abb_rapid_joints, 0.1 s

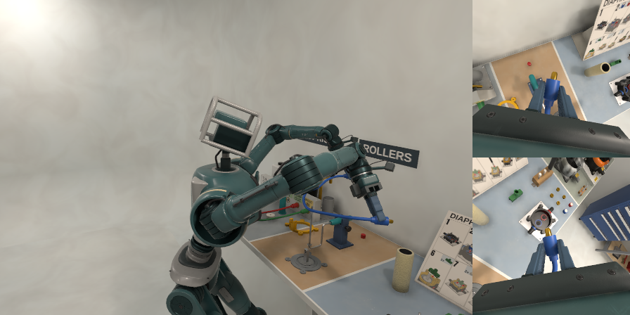R joints 129 22 -110 86 -87 102 -131, 525 -177 346, 34 -46 -82, 0 -87 49, 24. L joints 140 47 -120 97 -77 75 45, 530 255 350, 48 0 -88, 1 -100 1, 25. Torso joints 349. Base. Camera 227 -1065 718, -14 96 -23, 99 15 1
T_ROB_R: MoveAbsJ [129.4,21.7,-110.0,86.2,-86.7,102.2,-130.7], vmax, fine, tool0;
T_ROB_R: g_MoveTo 24.4;
T_ROB_L: MoveAbsJ [140.4,47.1,-120.1,96.9,-76.5,75.1,45.0], vmax, fine, tool0;
T_ROB_L: g_MoveTo 24.5;
Set_torso [349.0];
Set_base [0.0,0.0,0.0];

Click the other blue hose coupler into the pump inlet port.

T_ROB_R: MoveAbsJ [129.4,21.6,-109.9,86.2,-86.7,102.2,-130.7], vmax, fine, tool0;
T_ROB_R: g_MoveTo 1.4;
T_ROB_L: MoveAbsJ [140.5,47.1,-120.1,96.9,-76.5,75.2,44.8], vmax, fine, tool0;
T_ROB_L: g_MoveTo 0.0;
Set_base [0.0,0.5,0.1];
